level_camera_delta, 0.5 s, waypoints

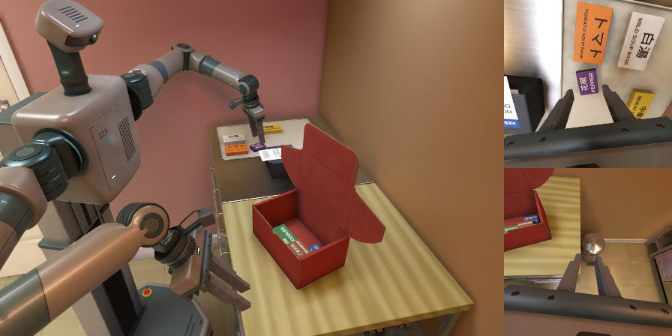R -30 593 418, 61 79 2, 4 0 -100, 30. L 16 755 1354, 16 98 8, -44 0 90, 63. Base. Camera 1745, -1 56 83, 100 2 0

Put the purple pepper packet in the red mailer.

R500500500 L501537499500500501493 B500500500
